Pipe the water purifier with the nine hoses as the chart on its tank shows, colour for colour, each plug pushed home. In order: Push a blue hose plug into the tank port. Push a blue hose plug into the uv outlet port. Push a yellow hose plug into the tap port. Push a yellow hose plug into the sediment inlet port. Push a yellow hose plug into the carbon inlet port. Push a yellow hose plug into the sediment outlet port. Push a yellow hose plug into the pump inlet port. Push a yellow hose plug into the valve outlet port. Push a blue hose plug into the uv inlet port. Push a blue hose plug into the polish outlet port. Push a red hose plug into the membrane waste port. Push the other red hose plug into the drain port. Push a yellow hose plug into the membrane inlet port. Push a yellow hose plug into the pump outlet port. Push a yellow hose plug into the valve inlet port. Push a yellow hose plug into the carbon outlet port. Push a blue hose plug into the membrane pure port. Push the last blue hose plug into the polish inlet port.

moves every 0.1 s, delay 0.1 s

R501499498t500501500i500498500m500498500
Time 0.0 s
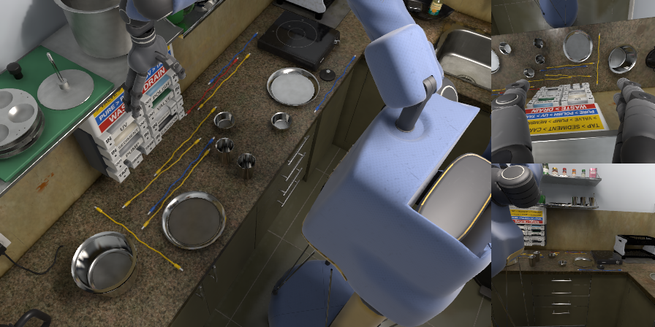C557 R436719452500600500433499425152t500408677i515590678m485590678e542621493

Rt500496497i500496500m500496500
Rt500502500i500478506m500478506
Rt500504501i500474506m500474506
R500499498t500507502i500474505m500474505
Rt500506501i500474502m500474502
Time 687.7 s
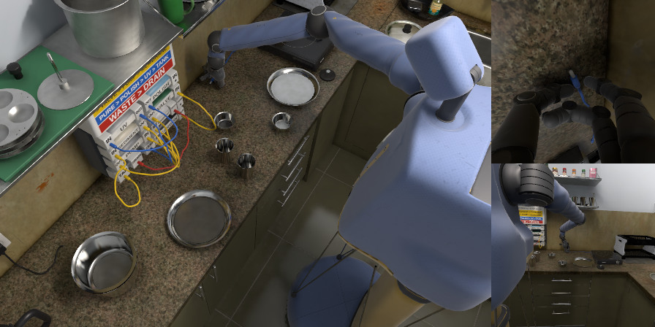C557 R460875620491589546442458570000t500491669i515528678m485475619e569755571

Rt500498497
Rt500498497
Rt500500496
Rt500499501i500483497
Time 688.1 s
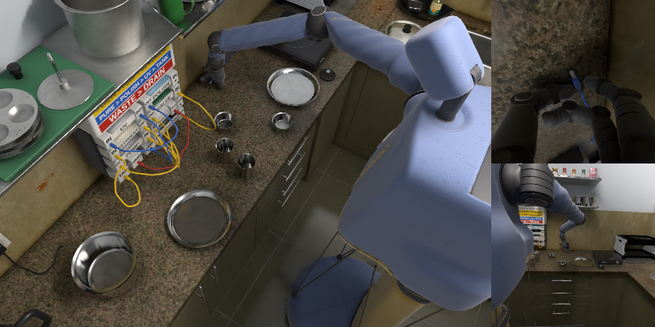C557 R460876620491589546442458570000t500491664i515528678m485475619e569755571

Rt500500504
Rt500500505i500483497
Rt500500504i500483496
Rt500501502i500483496
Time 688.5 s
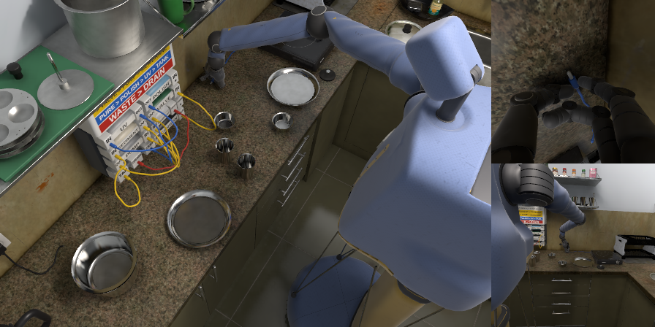C557 R460875620491588546442458570000t500490667i515516677m485475619e569755571

Rt500504499i500484495
Rt500507495
Rt500506495
Rt500505495
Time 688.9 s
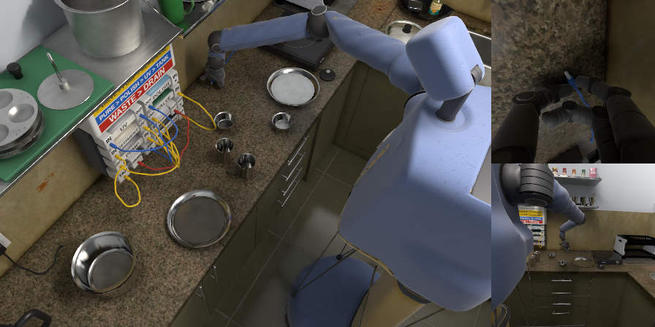C557 R460875620491588546443457570000t500489669i515513677m485475619e569755572

Rt500505495
Rt500506495
Rt500508494
Rt500511493
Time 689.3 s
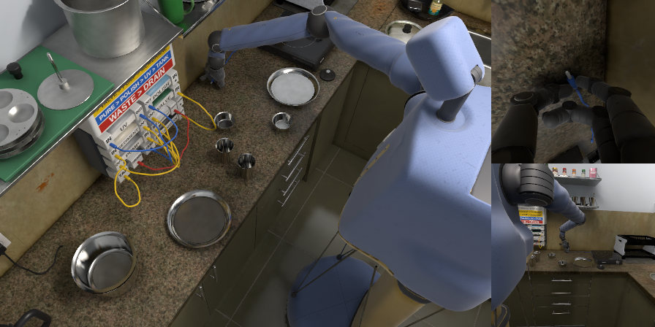C557 R460875620490588546443457570000t500489667i515513677m485475619e569755572

Rt500513492
Rt500515491
Rt500516491
Rt500517490
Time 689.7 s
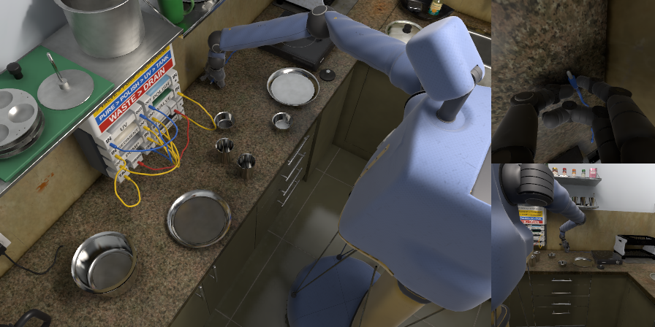C557 R460875620491588546442458570000t500491666i515515678m485475619e569755572

hold
R500500498
R499498495t500514491
R498496489
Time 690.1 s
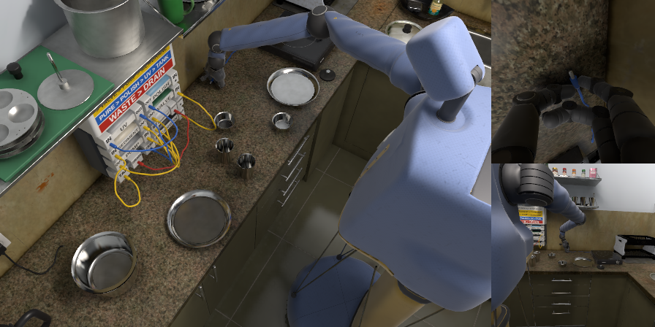C557 R460875619491588546442458570000t500494666i515518679m485475619e569755572

R496494482500499499500
R494493474500497498500e490498494
R492493466500497498500e487498492
R491494462500497498500e486500491
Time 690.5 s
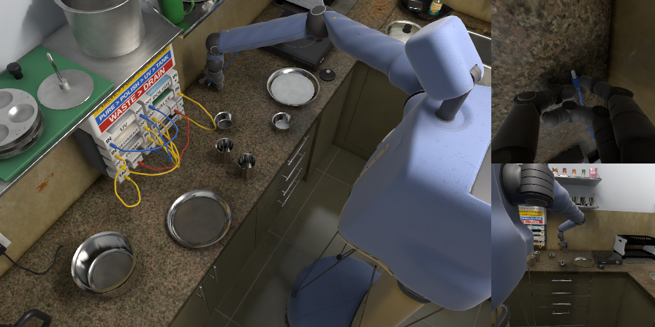C557 R458873611491589545440459568000t500495666i515519680m485475619e567754570

R490496460501497498500e485503489
R490498461501496498500e484504488
R490499461500496498500e483505487
R491500463500497498500e484505487
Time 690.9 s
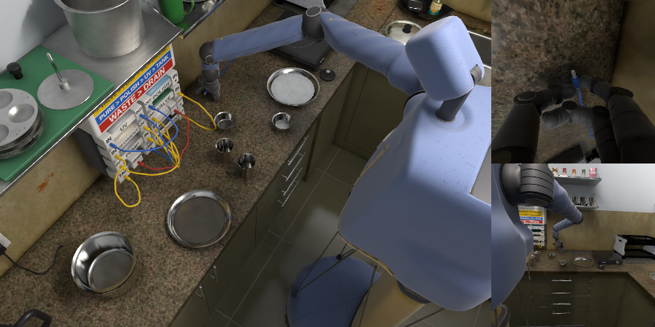C557 R454873595491588546435460565000t500495665i515519680m485475619e562754567

R492501467500498498500
R494502473500498498500
R496502478500498499500
R497502484
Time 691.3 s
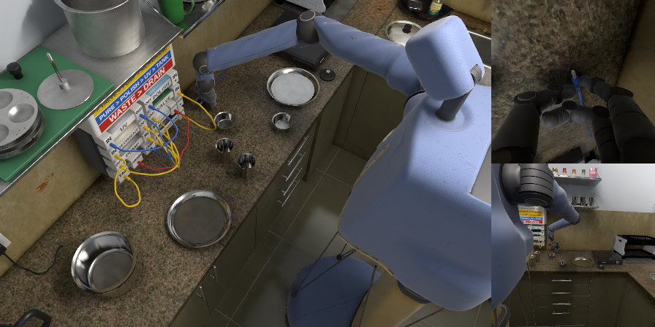C557 R451874583491589545432461562000t500495665i515519680m485475619e557756563

R498502489500499499500
R499501494
R500501496
hold
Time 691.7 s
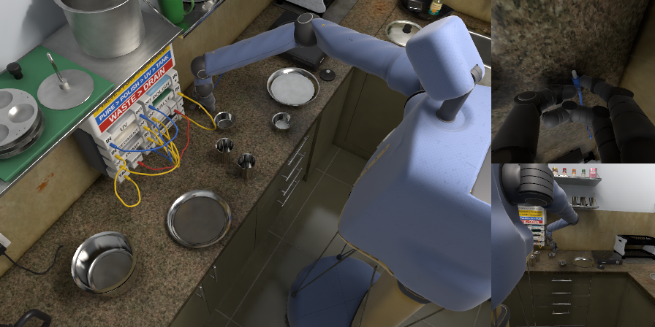C557 R450874579491589545431462562000t500496665i515520680m485475619e556757562

hold
hold
Rt500493505i500511499
Rt500490505i500510497
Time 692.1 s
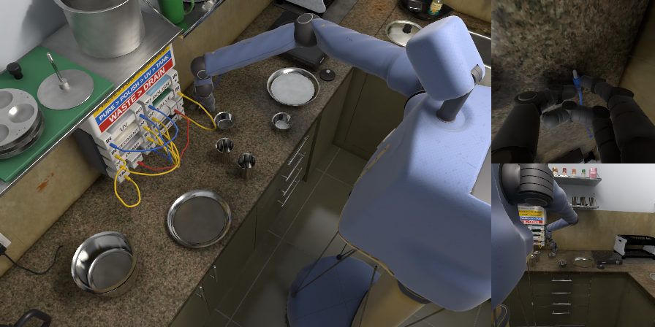C557 R450874579491589545431461562000t500496665i515520680m485475619e556757562

Rt500488505i500510497
Rt500496502i500508499
Rt500502499i500501501
Rt500507495i500498502
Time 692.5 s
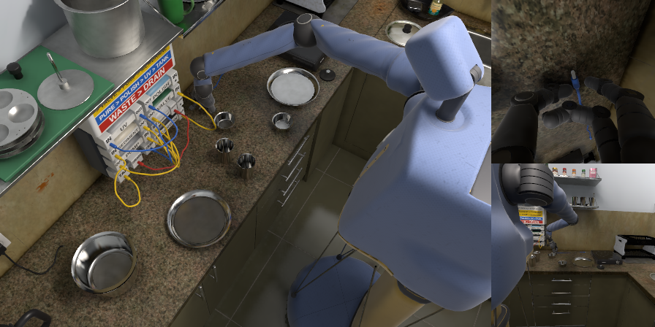C557 R449875579491589545431462562000t500488669i515531677m485475619e556757562

Rt500508494
Rt500503499i500498500
Rt500498503
Rt500496505
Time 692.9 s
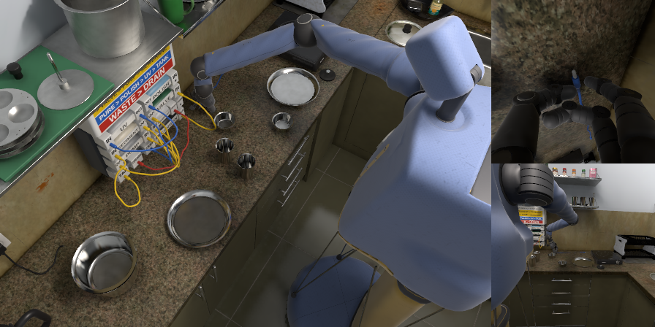C557 R450875579491589545431462562000t500494665i515529678m485475619e556757562

Rt500497504
Rt500498502
hold
R500494499t500500498
R500487499t500500499
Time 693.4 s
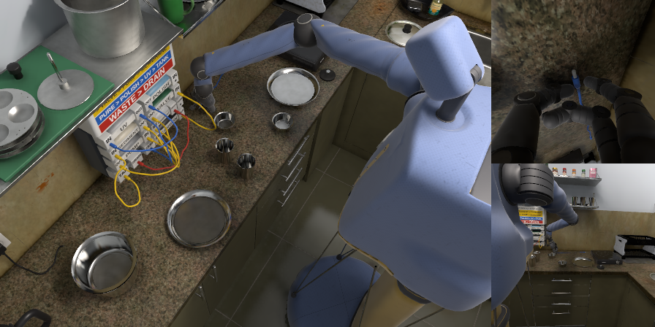C557 R450875579491589545431462562000t500491669i515528678m485475619e556757562

R500477498t500499500
R501469499t500500501e501485505
R505464507t500500501e504479509
R509464518500501501500t500500501e511482513
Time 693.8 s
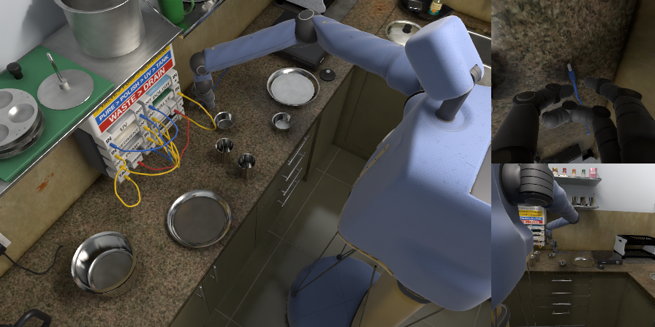C557 R450865579491589545431462561000t500490669i515528678m485475619e558750565

R516474532500502501500e518487516
R522485542500503501500
R524493547500503500500
R524495549500503501500
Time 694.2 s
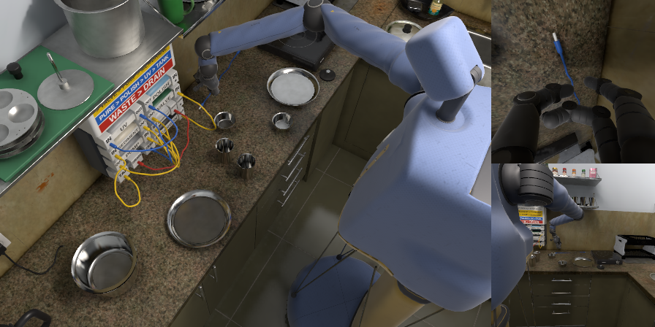C557 R457856594491589546433461563000t500490669i515528678m485475619e568745573

R524496548500503501500
R525497548500503501500e525497514
R524497547500502501500e522496512
R525497548500502501500e522498511
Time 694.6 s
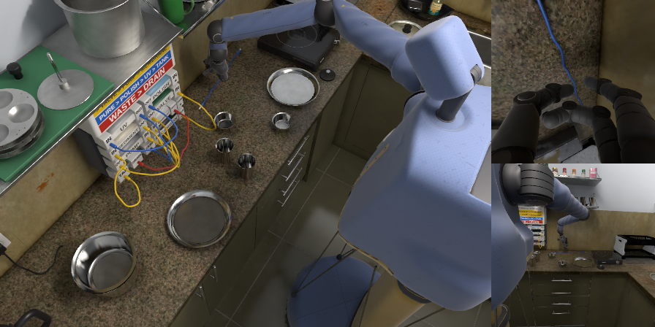C557 R467856615492589545436461566000t500490669i515528678m485475619e579744579

R524499548500503502500e520501509
R524501547e516504507
R524502548500502501500e516503506
R524503547500503501500e512504504
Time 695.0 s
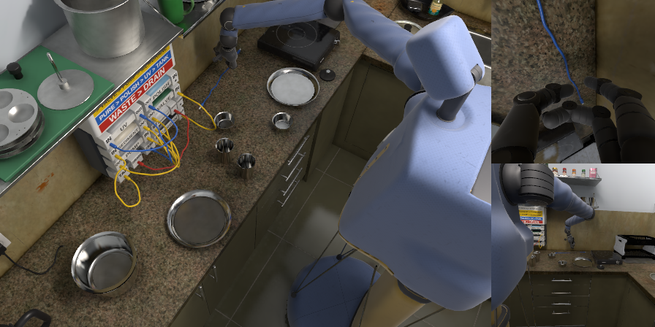C557 R477856636492589545439460569000t500490669i515528678m485475619e587743583

R524504546500503502500e509506503
R523507544e505509501
R520510538501502501500e503510499
R516513531501502501500e497513497
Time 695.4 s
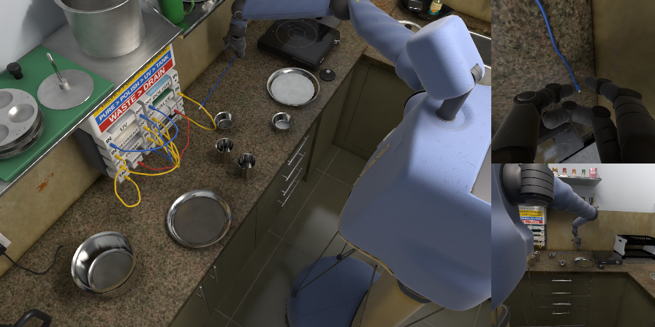C557 R487860656493589545442460571000t500490669i515528678m485475619e591745584

R512515523e494514495
R508514516
R505511508
R503507502
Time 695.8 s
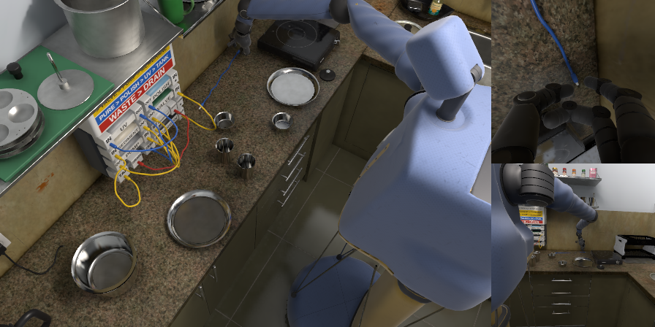C557 R491866666493589545444459572000t500490669i515528678m485475619e590749583

R502502499
hold
R500498498
hold
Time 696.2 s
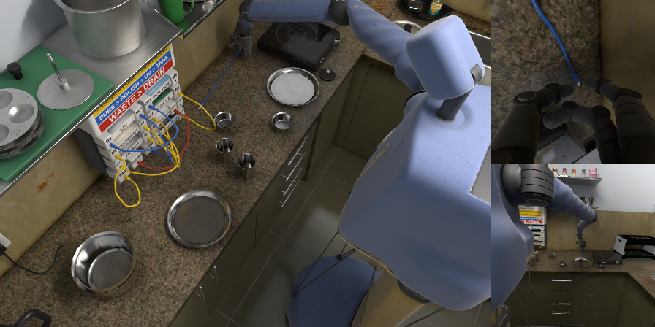C557 R492868666493589545444459572000t500490669i515528678m485475619e591750583

hold
hold
hold
R500497498
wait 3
R499503500500500501500
R497507502
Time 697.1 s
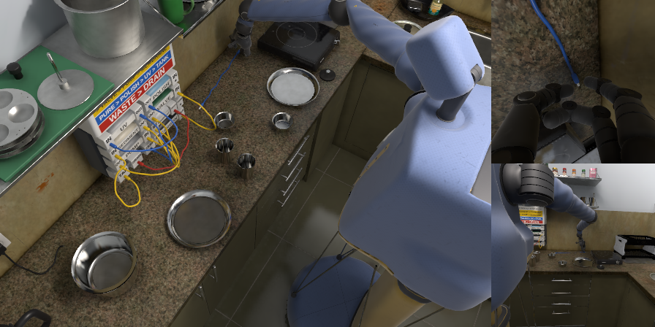C557 R492868666493589545444459572000t500490669i515528678m485475619e590750583

R498512503500499501500
R499513504
R501511502
R500506500
